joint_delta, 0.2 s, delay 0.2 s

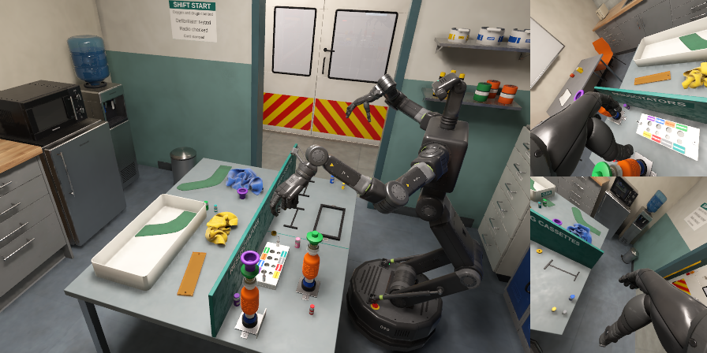R joints 100 38 -59 118 75 -110 71, 416 -131 392, 0 0 -100, 100 0 0, 96, tips 15 -12 123, 21 106 124, 4 106 125, -13 107 122, -28 104 102. L joints 69 73 -31 65 43 -90 36, 440 713 311, 0 0 -100, -51 -86 0, 66, tips 15 -7 124, 24 -87 126, 6 -87 125, -10 -40 66, -21 -39 59. Torso joints 312. Base. Camera 50 1613 1009, 40 -77 -50, -88 -48 3

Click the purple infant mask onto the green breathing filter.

L500500500500500500500499t500500500i500500500m500499500r500500500l500500499 B500559375
